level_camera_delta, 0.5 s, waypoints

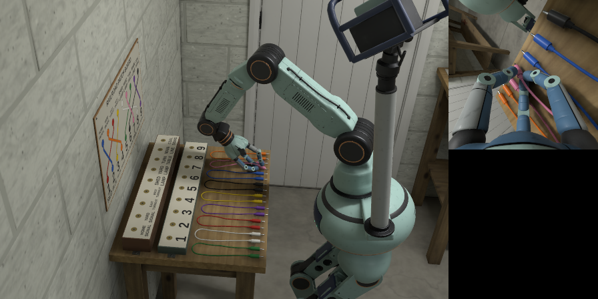R 139 1220 1638, 70 71 -6, -71 70 7, 7, tips 0 -20 149, 6 4 146, -6 5 146. Base. Camera 1239, 1 57 82, 100 -2 0

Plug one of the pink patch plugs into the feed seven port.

R501483501500500501493t500515494i497494497m502493498 B500500500
